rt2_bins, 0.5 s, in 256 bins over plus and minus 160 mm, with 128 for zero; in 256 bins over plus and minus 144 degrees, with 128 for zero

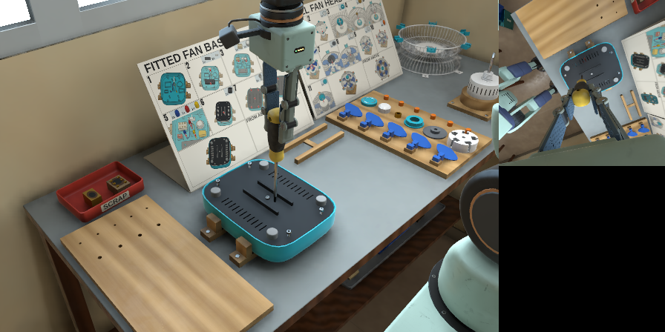R 437 -70 1040, 0 -1 -100, 97 -24 1, 31. Base. Camera -25 461 1469, 57 -57 -59, -71 -70 -1

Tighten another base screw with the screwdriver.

0 91 146 128 128 128 175 214 128 128 128
